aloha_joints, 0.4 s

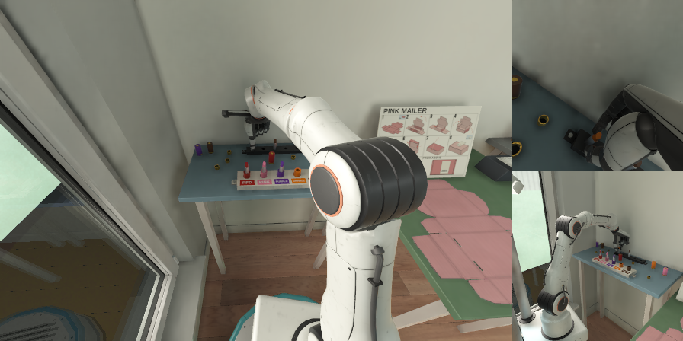R joints -24 19 83 -25 47 8, 709 276 52, 3 1 -100, 98 18 4, 10, tips 21 43 177, 22 87 178, 9 62 105, -14 57 94, -31 55 85. Torso joints 292. Base. Camera 24 168 515, 73 10 -67, 13 -99 0
[-0.417, 0.324, 1.456, -0.433, 0.818, 0.143, 0.07, 0.021, 0.043, 0.177, 0.022, 0.087, 0.178, 0.009, 0.062, 0.105, -0.014, 0.057, 0.094, -0.031, 0.055, 0.085, 0.292, 0.000, 0.000, 0.000]

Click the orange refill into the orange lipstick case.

[-0.416, 0.326, 1.458, -0.433, 0.813, 0.147, 0.00, 0.021, 0.050, 0.177, 0.023, 0.078, 0.178, 0.009, 0.062, 0.106, -0.014, 0.058, 0.093, -0.030, 0.055, 0.085, 0.292, 0.000, 0.000, 0.000]
